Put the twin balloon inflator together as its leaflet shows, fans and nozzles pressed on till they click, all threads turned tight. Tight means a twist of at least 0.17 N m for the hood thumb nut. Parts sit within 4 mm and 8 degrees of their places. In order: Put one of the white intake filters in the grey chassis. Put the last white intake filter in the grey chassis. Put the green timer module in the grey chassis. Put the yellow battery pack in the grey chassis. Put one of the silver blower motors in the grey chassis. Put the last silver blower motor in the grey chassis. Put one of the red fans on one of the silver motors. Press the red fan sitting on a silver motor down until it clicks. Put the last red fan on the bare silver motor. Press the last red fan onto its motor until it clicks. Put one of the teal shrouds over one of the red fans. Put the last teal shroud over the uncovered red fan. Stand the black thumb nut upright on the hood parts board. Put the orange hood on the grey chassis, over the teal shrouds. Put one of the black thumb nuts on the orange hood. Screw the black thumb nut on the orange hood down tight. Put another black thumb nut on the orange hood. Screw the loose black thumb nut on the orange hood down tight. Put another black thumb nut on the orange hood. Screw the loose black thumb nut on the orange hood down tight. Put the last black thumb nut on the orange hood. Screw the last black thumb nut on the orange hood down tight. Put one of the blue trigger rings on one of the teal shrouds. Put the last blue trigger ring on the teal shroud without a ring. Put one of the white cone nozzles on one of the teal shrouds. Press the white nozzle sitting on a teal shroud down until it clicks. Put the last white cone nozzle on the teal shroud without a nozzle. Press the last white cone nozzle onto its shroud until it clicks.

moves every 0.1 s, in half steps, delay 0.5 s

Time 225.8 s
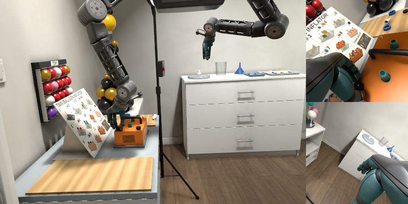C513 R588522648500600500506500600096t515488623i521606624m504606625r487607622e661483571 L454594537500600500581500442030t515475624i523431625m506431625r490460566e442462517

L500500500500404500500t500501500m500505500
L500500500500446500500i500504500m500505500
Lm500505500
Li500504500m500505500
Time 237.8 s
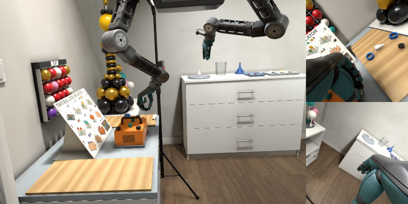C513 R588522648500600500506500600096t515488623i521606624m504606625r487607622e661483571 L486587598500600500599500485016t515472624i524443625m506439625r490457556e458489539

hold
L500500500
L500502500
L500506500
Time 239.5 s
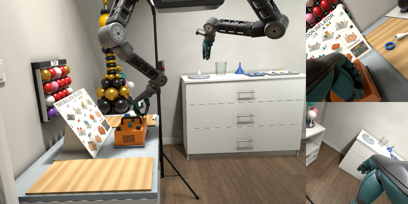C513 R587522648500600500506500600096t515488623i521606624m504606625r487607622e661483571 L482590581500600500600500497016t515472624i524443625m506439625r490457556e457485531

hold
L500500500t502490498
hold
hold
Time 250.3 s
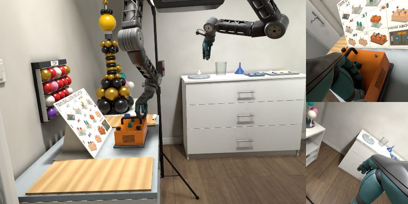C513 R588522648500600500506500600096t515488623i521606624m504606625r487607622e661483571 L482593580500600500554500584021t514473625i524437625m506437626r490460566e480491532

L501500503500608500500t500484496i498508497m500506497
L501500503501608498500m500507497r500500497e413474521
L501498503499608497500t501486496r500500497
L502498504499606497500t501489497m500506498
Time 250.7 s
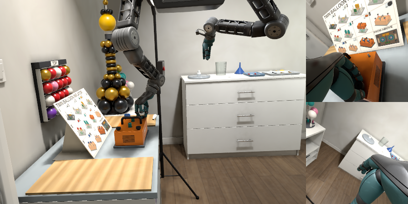C513 R587522648500600500506500600096t515488623i521606624m504606625r487607622e661483571 L482593580500600500586500551018t515474625i524441626m506442626r490460566e470489531

L503500502501606498500t500490497i499507498m500505498r500500497
L503498502501608498500t500491498i499506498r500499497e423466550
L504498500499608497500
L504500500499606497500m500505498r500499498
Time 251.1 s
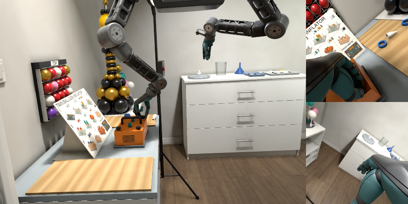C513 R588522648500600500506500600096t515488623i521606624m504606625r487607622e661483571 L482593580500600500596500472016t515471624i523440625m506441625r490460563e453484534

L504500498498606499500
L504498498498608499500
L504498498499608497500r500499499
L504498498499606497500
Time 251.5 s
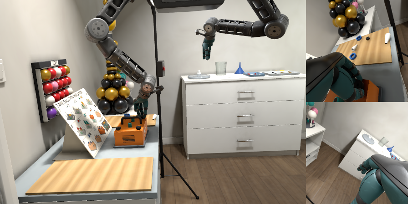C513 R587522648500600500506500600096t515488623i521606624m504606625r487607622e661483571 L483593581499600500547500412016t515472624i524440626m506441626r490460559e436477542

L502498497498578499500
L501500498498536499500
hold
L499498497498500499500
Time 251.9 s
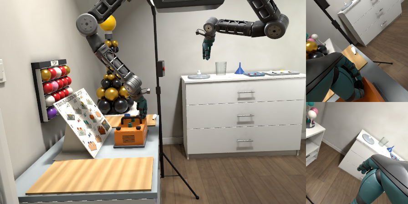C513 R587522648500600500506500600096t515488623i521606624m504606625r487607622e661483571 L483593581499600500469500405017t514472625i524440625m506441626r490459557e424470554

Lt500488497i499506498r500499499
Li499507498m500506497
Lt500494499i500503499m500503499r500499500
Lt500501500i500499500m500500499r500501501
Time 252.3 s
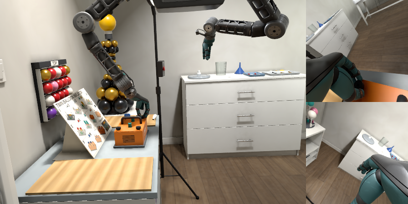C513 R587522648500600500506500600096t515488623i521606624m504606625r487607622e661483571 L483593581500600500423500436016t515472625i524440625m506441625r490458556e419467563

Lt500503500i500497500m500498500
L500500500t500505500i499496500m500496500
Lt501506500i499492500m500490500r500501503
L500500500t501502500m500490500r500501505
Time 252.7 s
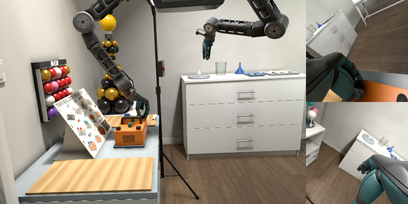C513 R588522648500600500506500600096t515488623i521606624m504606625r487607622e661483571 L483593581500600500423500436016t514472625i524440625m506441626r490457555e419466563

Li500496500m501494500r500501505
Lt500498500m501499500r500501506
L501500503500472500500m500502500e505506492
L501500503500430500500r500500503
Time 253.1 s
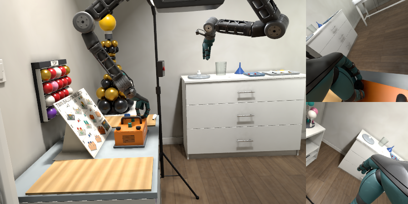C513 R587522648500600500506500600096t515488623i521606624m504606625r487607622e661483571 L483593581500600500423500436024t514476625i524436625m506437626r490458556e419466563

L501502498500402500500m500501500r500500502
L498502499501392503500
L499500502501390503500
L499500502501392503500e554534442
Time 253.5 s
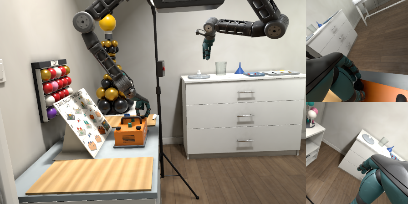C513 R587522648500600500506500600096t515488623i521606624m504606625r487607622e661483571 L483593581500600500425500434031t515476625i523431626m506429626r490460563e419466563

L498500499501392503500
L497500501501390503500
L498500499501390503500e573536452
L500500500501392503500
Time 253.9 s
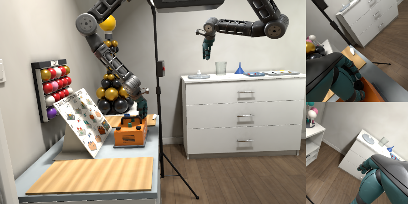C513 R587522648500600500506500600096t515488623i521606624m504606625r487607622e661483571 L483593581500600499485499401030t515476625i523431626m506431626r490460566e424470553

L499500502501392503500
L498500499501390503500e585530471
L498500499501390503500
L499498502501392503500t500498500i500502500m500502500
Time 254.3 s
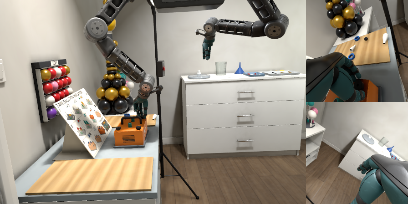C513 R588522648500600500506500600096t515488623i521606624m504606625r487607622e661483571 L482593581501600499561499421030t515476625i523431626m506431626r490460566e437477541

L500498500501392503500t500494500i500505500m500506500e580524494
L501500498502392501500i500505500
L500500500500394500500t500499500i500506500m500506500
L499500497499394502500i500506500m500506500e570514509
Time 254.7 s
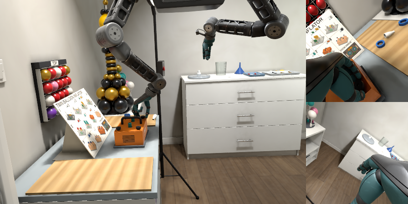C513 R588522648500600500506500600096t515488623i521606624m504606625r487607622e661483571 L482593580500600500599500489030t515476625i523431626m506431626r490460566e454484533

L498500499499450502500i500506500m500506500
L497500501500536500500i500506500m500506500
L498500503500592500500t501494499i500502499m500503498
L500500504500608500500t501488497i499503498m500503497r500500498e423484498
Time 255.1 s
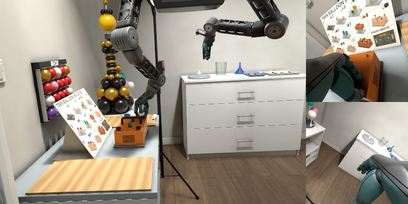C513 R588522648500600500506500600096t515488623i521606624m504606625r487607622e661483571 L482593580500600500577499564021t515472625i523435626m506436626r490460566e471489531

L501500506501610498500t501482495i499506497m500505497r500500497
L500500504501608498500i499508497m500507497
L500500504500608500500i499509497r500500497e416476513
L500498504500608500500r500500497
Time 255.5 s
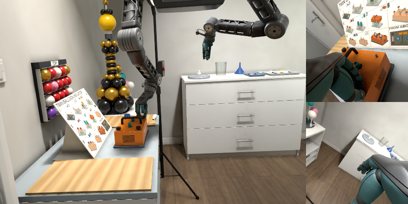C513 R588522648500600500506500600096t515488623i521606624m504606625r487607622e661483571 L482593579500600500569500573019t515475625i524441626m506442626r490460566e477490532

L500498504499608497500m499507497
L502500504499608497500r500500497
L502498504501608498500e420466544
L503498502501606498500r500499497
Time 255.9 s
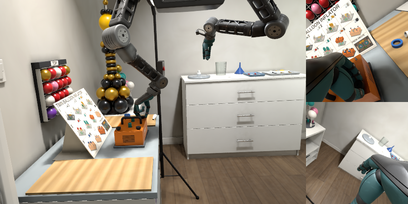C513 R588522648500600500506500600096t515488623i521606624m504606625r487607622e661483571 L482593580500600500600500501016t515471624i524439625m507441625r490460563e461487532

L503500502499606497500
L504498500499606497500
L504498500499608497500r500499498
L503500499498608499500e448468567
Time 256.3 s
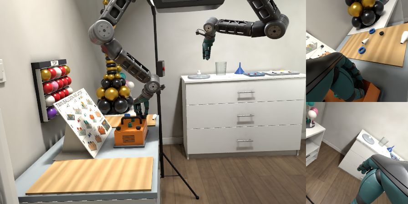C513 R587522648500600500506500600096t515488623i521606624m504606625r487607622e661483571 L482593581499600500570500428016t515472624i524440625m506441625r490460560e444481537

L503498499498606499500
L504498498498606496500
L501498498497580498500
L501498498498536499500
